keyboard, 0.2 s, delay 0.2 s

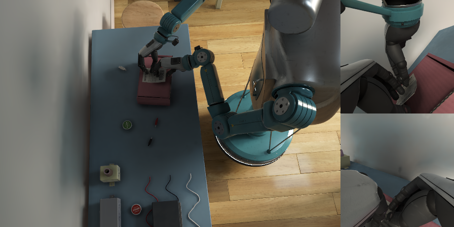R -100 1133 619, 2 82 -58, -98 -11 -19, 3, tips 15 38 124, 21 56 125, 4 55 125. L -46 1130 602, -42 90 -11, 91 42 -6, 21, tips 15 -25 125, 21 -61 125, 4 -60 125. Base. Camera 1221, -1 94 35, 100 1 0

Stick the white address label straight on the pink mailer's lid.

R> z4 middle 1 0 1 L> d9 f1 l6 x8 thumb 0 -2 0
